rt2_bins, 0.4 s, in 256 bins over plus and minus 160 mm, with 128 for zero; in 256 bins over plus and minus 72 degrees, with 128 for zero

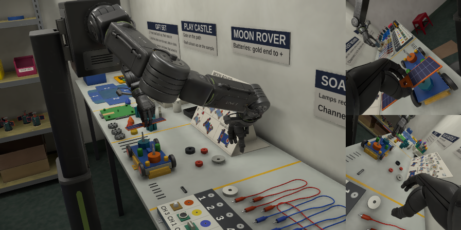R 386 -361 982, 0 0 -100, 17 98 0, 54, tips 13 6 105, 20 72 105, 5 72 105, -8 33 56, -18 32 50. L 215 80 949, 0 0 -100, -14 99 0, 24, tips 13 -20 104, 20 -56 105, 5 -57 105, -9 -36 47, -18 -35 43. Base. Camera -120 -1171 1451, 32 88 -35, 92 -38 -9

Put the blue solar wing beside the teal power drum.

0 128 128 128 128 128 128 84 128 128 128 128 128 128 128 128 128 128 128 128 128 128 128 118 123 125 129 129 120 227 128 128 128 128 128 128 128 128 128 128 128 128 128 128 128 128 128 128
